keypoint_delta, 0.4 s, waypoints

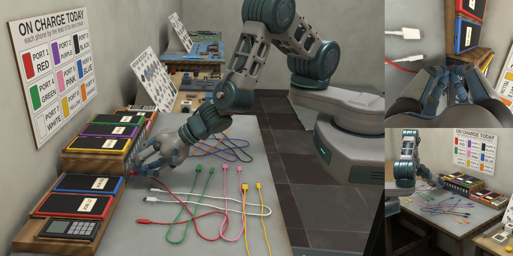R -141 482 765, -77 63 6, -39 -54 74, 5, tips 0 -10 159, 14 0 158, 0 13 158, -12 0 159. Base. Camera 530, 0 42 91, 100 0 0

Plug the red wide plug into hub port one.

R498500501499498503502503496t500506497i495500499m500495499r507500498 B500500500
